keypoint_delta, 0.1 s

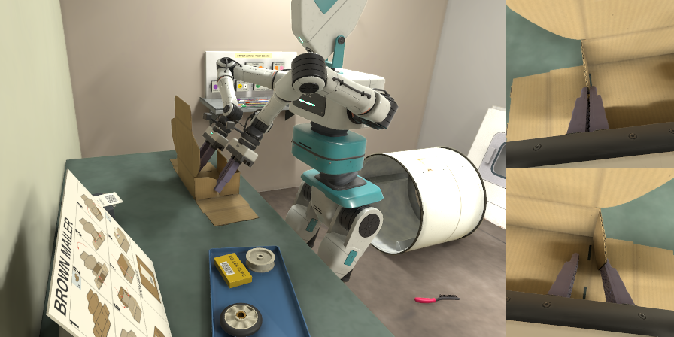R -203 534 1317, -54 81 -24, -41 0 91, 40. L -96 516 1115, -53 81 -24, -41 0 91, 2. Base. Camera 554, 1 37 93, 100 -4 0

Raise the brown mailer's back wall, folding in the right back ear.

R498483481514508507517510498 L499505498504502497501502505 B500500500
